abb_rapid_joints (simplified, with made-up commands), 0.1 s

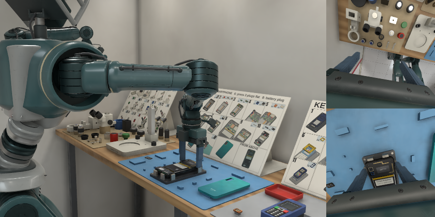R joints 91 42 -111 98 -92 70 -123, 466 -197 40, 0 0 -100, -1 -100 0, 77. L joints -6 110 18 105 113 -96 21, 365 430 295, 0 0 -100, 0 -100 0, 110. Torso joints 341. Base. Camera -278 -1026 415, 59 79 -17, 80 -60 1
T_ROB_R: MoveAbsJ [91.1,41.6,-110.6,98.0,-92.0,70.4,-122.7], v10, fine, tool0;
T_ROB_R: g_MoveTo 77.5;
T_ROB_L: MoveAbsJ [-5.8,110.4,18.5,105.0,112.9,-95.9,20.7], v10, fine, tool0;
T_ROB_L: g_MoveTo 110.0;
Set_torso [341.2];
Set_base [0.0,0.0,0.0];

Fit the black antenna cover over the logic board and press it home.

T_ROB_R: MoveAbsJ [91.2,41.7,-110.5,98.1,-91.9,70.6,-122.7], v10, fine, tool0;
T_ROB_R: g_MoveTo 87.5;
Set_base [0.0,0.1,0.0];
